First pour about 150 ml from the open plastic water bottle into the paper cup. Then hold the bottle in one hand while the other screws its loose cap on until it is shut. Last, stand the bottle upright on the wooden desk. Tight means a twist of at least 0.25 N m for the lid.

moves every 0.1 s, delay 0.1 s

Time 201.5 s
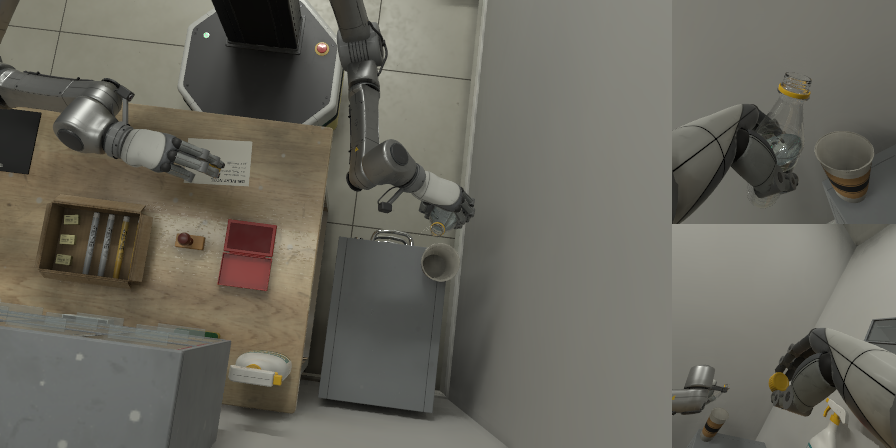C581 R444761315575562475555422472023t515529634i526570635m507568635r489546560e318775373 L565839303524592468406530515039t514479634i525429634m507421635r489416631e514830405

Rt502518495 L533529506505492497500t498472493
Rt502518495 L522520504508495495500t498472493
Rt502518495 L510512503512498494500t498472493
Rt502518495 L501507501514500493500t498472493
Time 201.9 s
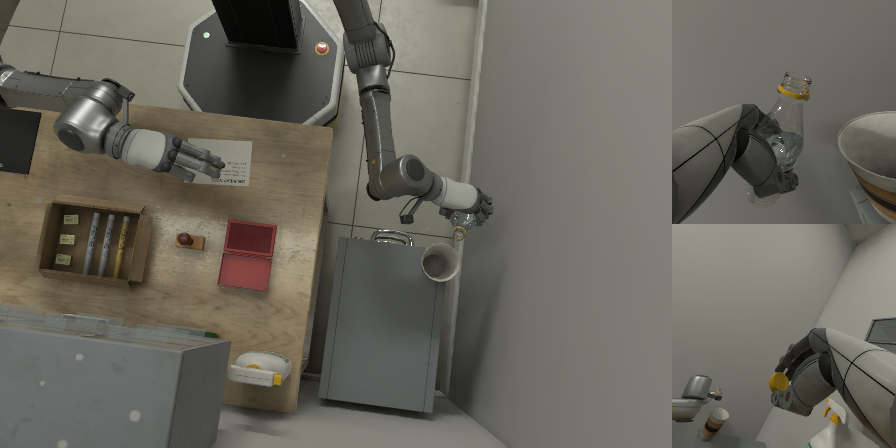C581 R444761315575562475555422472023t515529634i526570635m507568635r489546560e318775373 L577851305532593479406534509039t514479634i525429634m507421635r489416631e518828404

Rt502518495 L499506500514500492500t497472493
Rt502518495 L499505499514500492500t497472493
Rt502518495 L499503500513500493500t497472493
Rt502518495 L498497500511500494500t497472493
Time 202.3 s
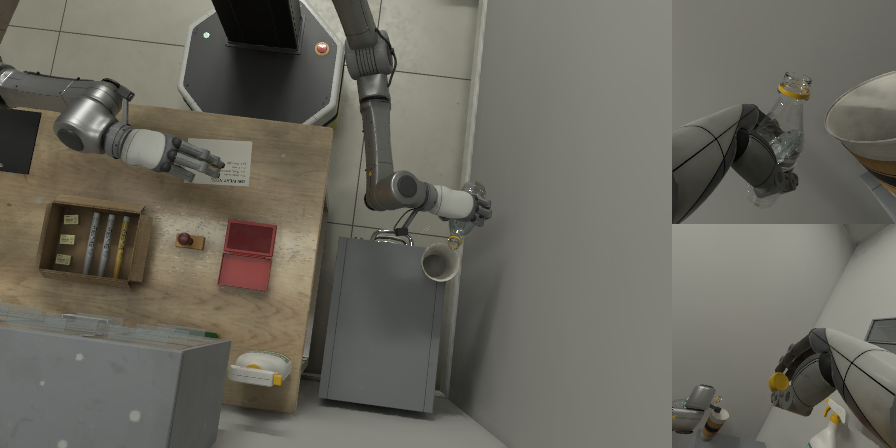C581 R444761315575562475555422472023t515529634i526570635m507568635r489546560e318775373 L578854306542591498411542517039t514479634i525429634m507421635r489416631e519827399

Rt502518495 L498493501510500495500t497472493
Rt502518495 L498491501509500496500t497472493
Rt502518495 L499491501508500496500t497472493
Rt502518495 L500492501507500497500t497472493
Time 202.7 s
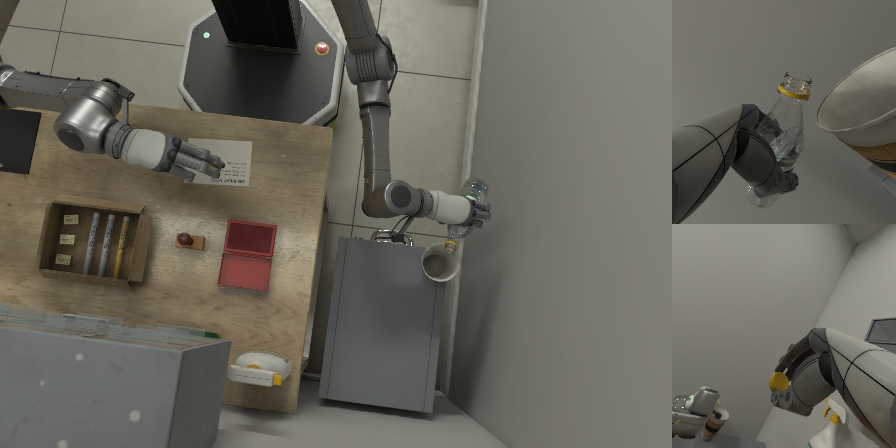C581 R444761315575562475555422472023t515529634i526570635m507568635r489546560e318775373 L578852306549587510414546523039t514479634i525429634m507421635r489416631e520825395

Rt502518495 L500494501506500497500t497472493
Rt502518495 L499494501504500498500t497472493
Rt502518495 L499495501503500498500t497472493
Rt502518495 L499496501502500499500t497472493i499508498
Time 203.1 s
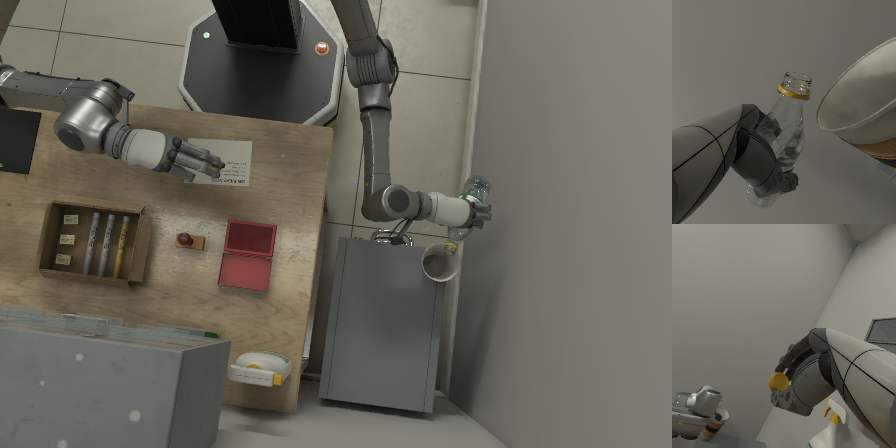C581 R444761315575562475555422472023t515529634i526570635m507568635r489546560e318775373 L578851307552584517416547526039t514479634i525429634m507421635r489416631e520824393

Rt502518495 Lt496472493e504498498
Rt502518495 Lt496472493
Rt502518495 Lt496472493
Rt502518495 L500497501501500500500t496472493
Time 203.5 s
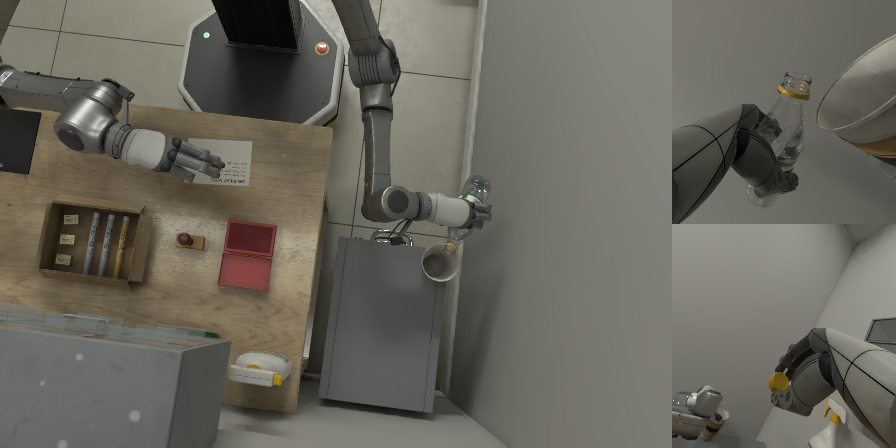C581 R444761315575562475555422472023t515529634i526570635m507568635r489546560e318775373 L578851307553583518416547527039t514479634i525429634m507421635r489416631e521824392

Rt502518495 L500494502505500498500t496472493
Rt502518495 L501491502508500496500t496472493
Rt502518495 L501490502509501495500t496472492
Rt502518495 L500490502509501495500t503470492i498513496m500512497r500504500
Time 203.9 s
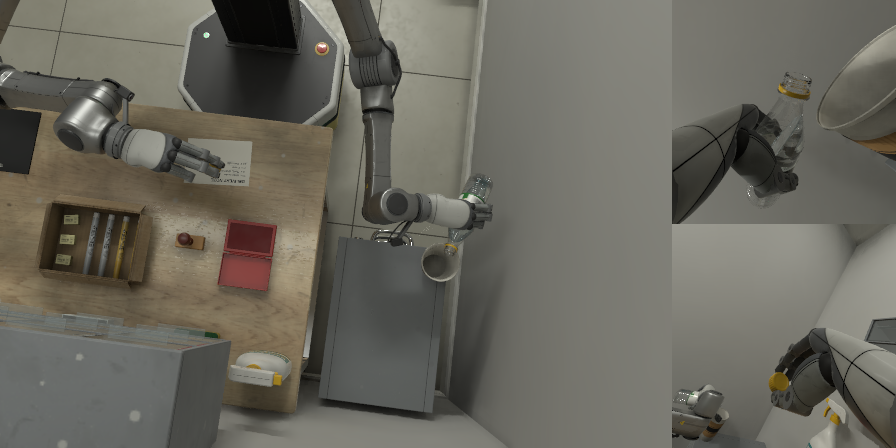C581 R444761315575562475555422472023t515529634i526570635m507568635r489546560e318775373 L579849307556580524418548531039t514479634i525429634m507421635r489416631e522823391

Rt502518495 L499491502508500496500t503470492
Rt502518495 L499492501507499497500t503470492
Rt502518495 L499492501506500497500t503470492
Rt502517495 L499493501504500497500t503470492m499512497
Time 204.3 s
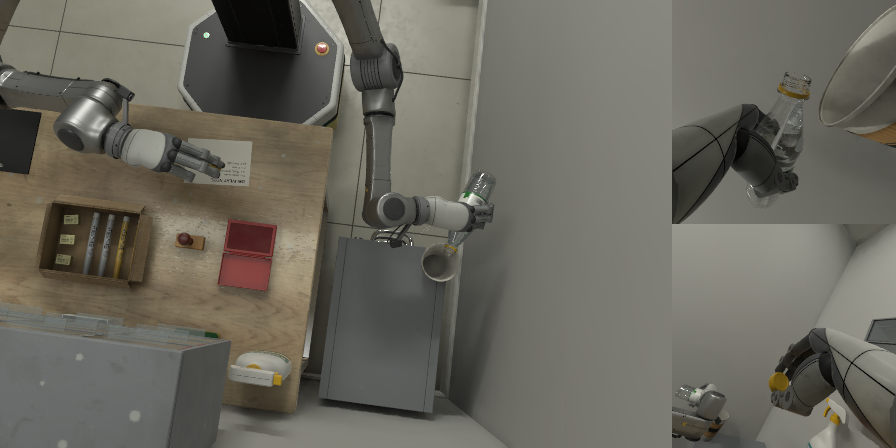C581 R444761315575562475555422472023t515529634i526570635m507568635r489546560e318775373 L579846308560573533421549536038t514479634i524429634m507421635r489416631e523822389

Rt502517495 L499495501503500498500t503470492
Rt502518495 L499496501502500499500t503469492
Rt502518495 L499496501t503469492i499513497
Rt502518495 L499496501501500500500t503469492
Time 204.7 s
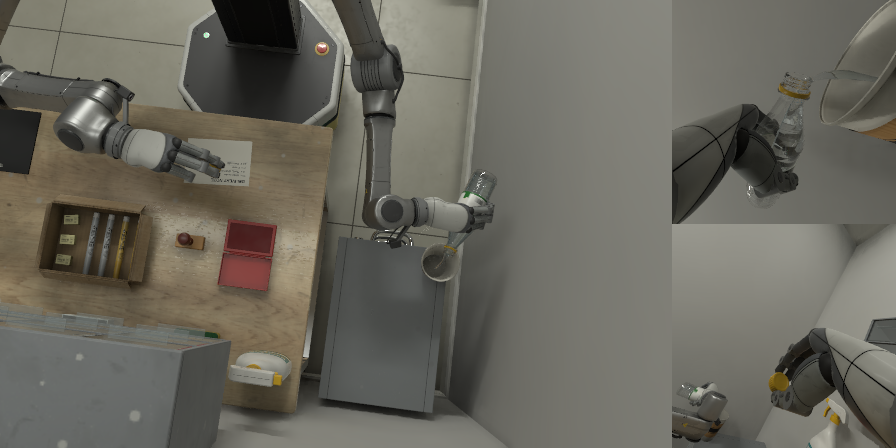C581 R444761315575562475555422472023t515529634i526570635m507568635r489546560e318775373 L579844308562570535422550538038t514479634i524429634m506421636r489416631e523821388

Rt502518495 L499497501501500499500t503469492
Rt502518495 L499497501501500499500t503469492
Rt502518495 Lt503469492
Rt502518495 L499496500501500500500t503469492
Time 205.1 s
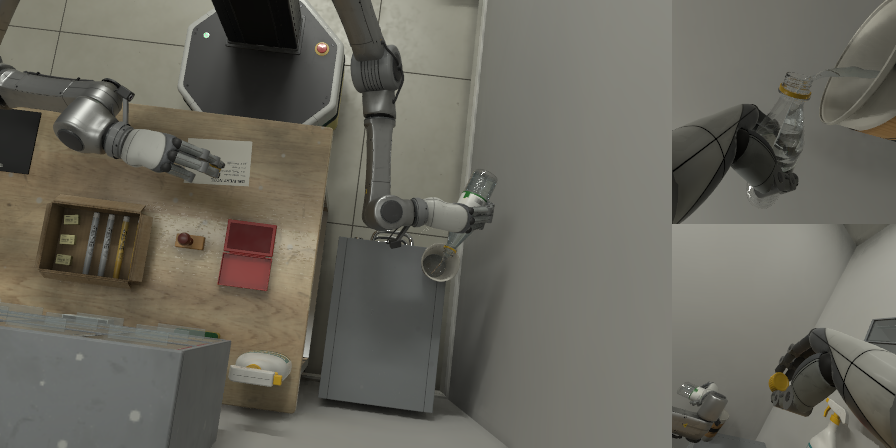C581 R444761315575562475555422472023t515529634i526570635m507568635r489546560e318775373 L579844308563569536423550539038t514479634i525429634m507421636r489416631e523821388

Rt502518495 Lt503469492
Rt502518495 L499496501501500499500t503469492
Rt502518495 L499497501501500499500t503469492
Rt502518495 L499497501501500499500t503469492
